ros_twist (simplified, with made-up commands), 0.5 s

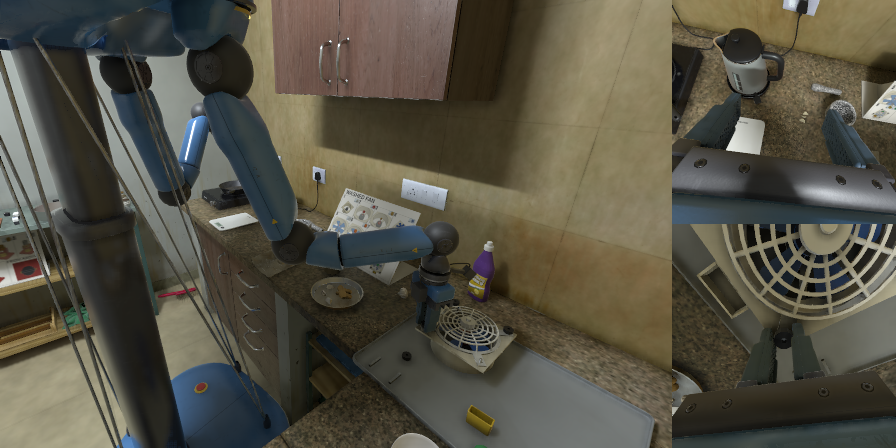R 333 -576 821, 0 0 -100, -49 -87 0, 21. L 513 338 1087, 70 -12 -71, -16 -99 0, 94. Base. Camera -283 -775 1326, 73 57 -39, 63 -78 3

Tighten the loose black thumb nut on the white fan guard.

right_twist: {linear: {x: 0.000, y: 0.000, z: 0.002}, angular: {x: 0.00, y: 0.00, z: 0.00}}
right_gripper: {position: 0.036}
left_twist: {linear: {x: 0.000, y: 0.000, z: 0.000}, angular: {x: 0.00, y: 0.00, z: 0.00}}
left_gripper: {position: 0.094}
cmd_vel: {linear: {x: 0.000, y: 0.000}, angular: {z: 0.000}}
